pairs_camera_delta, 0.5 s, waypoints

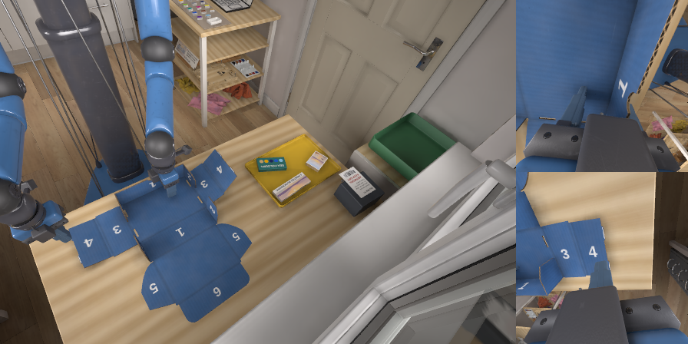R -508 168 737, 2 53 85, -81 51 -30, 0. L -305 49 942, -17 55 82, -59 -72 36, 52. Base. Camera 834, 14 -59 -79

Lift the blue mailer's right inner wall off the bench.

R: position x=-21 y=+48 z=+44 rotation rx=+0.0 ry=-2.2 rz=+1.5 | L: position x=-1 y=+5 z=+8 rotation rx=+1.4 ry=-0.7 rz=+0.7 grip=+1
